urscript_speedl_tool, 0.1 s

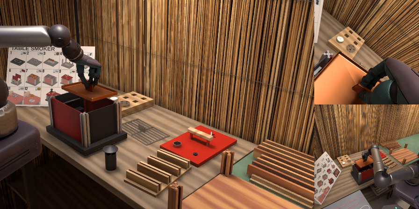R -251 438 1227, 3 100 1, 66 -3 75, 1, tips 15 38 124, 23 54 125, 6 54 125, -10 42 56, -22 42 51. Base. Camera 654, 1 39 92, 100 -2 0

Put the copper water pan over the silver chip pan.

speedl(in_tool([0.011, -0.016, 0.029, 0.00, 0.00, 0.00]), a=5)
rq_move(255)
set_thumb([0.000, 0.000, 0.000])
set_index([0.000, 0.000, 0.000])
set_middle([0.000, 0.000, 0.000])
set_ring([0.000, 0.000, 0.000])
set_little([0.000, 0.000, 0.000])
set_base([0.000, 0.000, 0.00])
